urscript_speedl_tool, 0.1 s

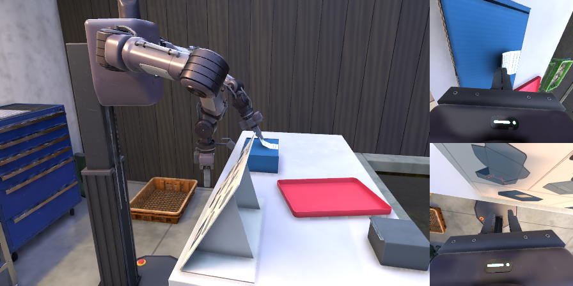R -35 452 924, 0 100 3, 1 3 -100, 28. L 221 412 1325, 49 87 -11, 85 -50 -18, 0. Base. Camera 1342, -1 31 95, 100 2 0

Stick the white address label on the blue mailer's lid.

speedl(in_tool([0.000, 0.000, 0.000, 0.00, 0.00, 0.00]), a=5) # right
rq_move(189) # right
speedl(in_tool([0.000, -0.038, -0.022, 0.00, 0.00, 0.00]), a=5) # left
rq_move(255) # left
set_base([0.000, 0.000, 0.00])
